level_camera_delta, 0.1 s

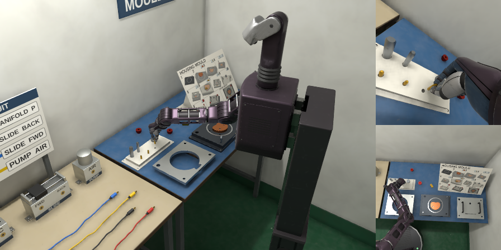R -164 995 1323, 0 100 0, -62 0 78, 0, tips 13 31 104, 13 49 106, 5 37 60, -8 34 53, -18 33 48. Base. Camera 1070, 0 57 82, 100 0 0

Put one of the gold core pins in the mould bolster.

R499500500t500503499i501498500m500500500r500500501l500500500 B499500482
